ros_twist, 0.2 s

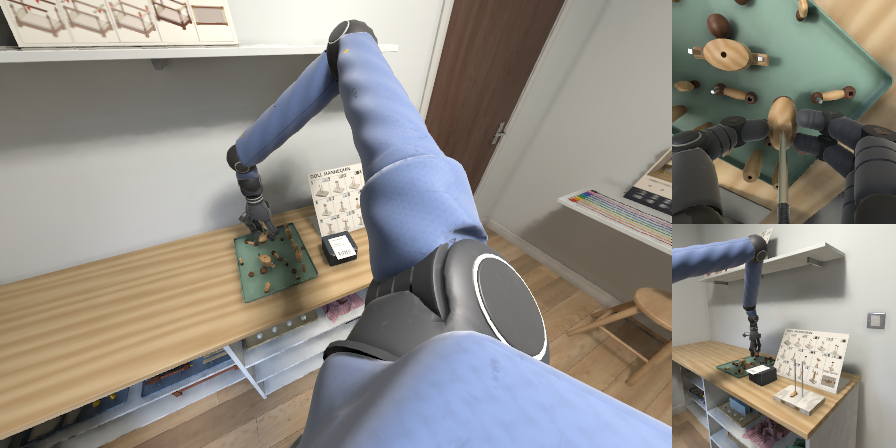R 739 -487 70, -1 1 -100, 100 1 -1, 27, tips 0 -28 158, 15 22 161, -15 22 160. Base. Head -56 40. Camera 104 -78 723, 42 -63 -65, -83 -56 0

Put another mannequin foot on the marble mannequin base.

twist: {linear: {x: 0.051, y: -0.029, z: -0.097}, angular: {x: 0.00, y: 0.01, z: -0.05}}
gripper: {position: 0.012}
thumb: {thumb_x: 0.000, thumb_y: 0.000, thumb_z: 0.000}
index: {index_x: 0.000, index_y: 0.000, index_z: 0.000}
middle: {middle_x: 0.000, middle_y: 0.000, middle_z: 0.000}
cmd_vel: {linear: {x: 0.000, y: 0.000}, angular: {z: 0.00}}
head: {pan: 0.00, tilt: 0.00}
